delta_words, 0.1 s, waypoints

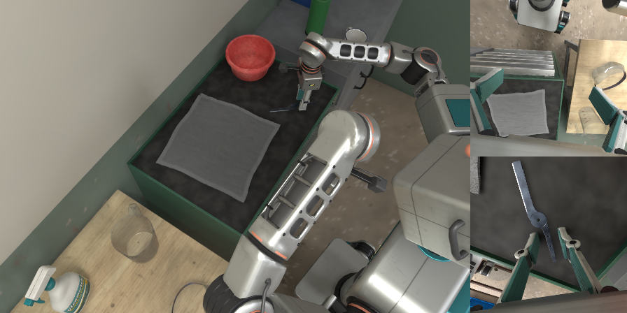R 246 1107 836, 0 100 0, -10 0 99, 36. L 189 795 330, 0 100 0, -67 0 -74, 144. Camera 1126, 0 88 48, 100 0 0

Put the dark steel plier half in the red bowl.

R down 2 away 1 tipaway 0 close 35 L right 0
